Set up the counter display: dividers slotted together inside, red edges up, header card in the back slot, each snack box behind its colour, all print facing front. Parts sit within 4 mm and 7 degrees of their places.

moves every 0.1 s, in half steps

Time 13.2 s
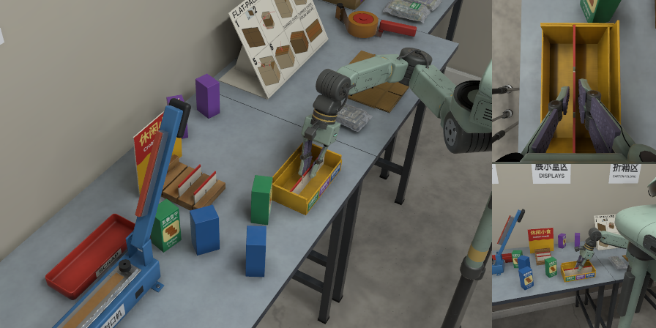C543 R548809582479593470416499555015e627777656

R496444499
R488430497501500498500
R464442494
R436462491503500497505
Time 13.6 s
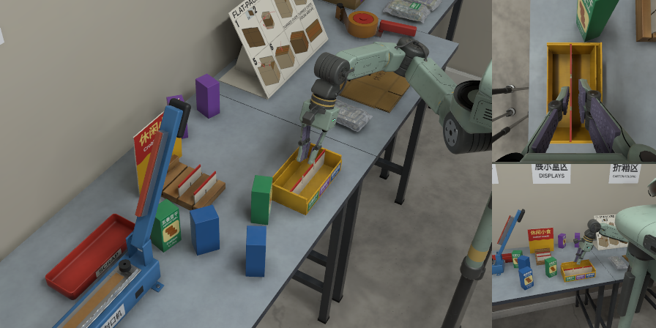C543 R545796581480593471416499555015e621769656

R414480489505500497500
R400490487505500497500
R394496488505500497500
R392496487507500498500
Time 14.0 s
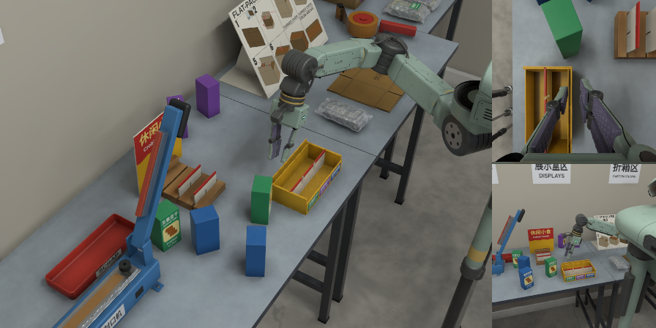C543 R524793579483595474416500554020e603762648

R394498488507500498500
R394496488505500497500
R394496488505502497500
R395498488506502500500
